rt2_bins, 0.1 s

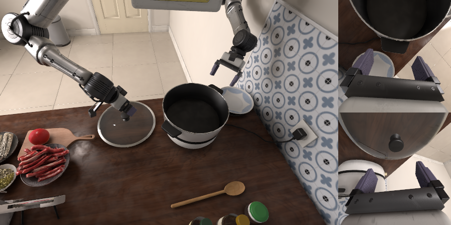R 237 -202 141, -31 30 -90, -69 -72 0, 94. L 110 231 199, 41 -39 -82, -69 -73 0, 94. Base. Camera 721 -39 705, -62 4 -78, 1 100 4

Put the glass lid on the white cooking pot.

0 126 126 120 129 129 128 0 128 128 128 128 128 128 0 128 128 128
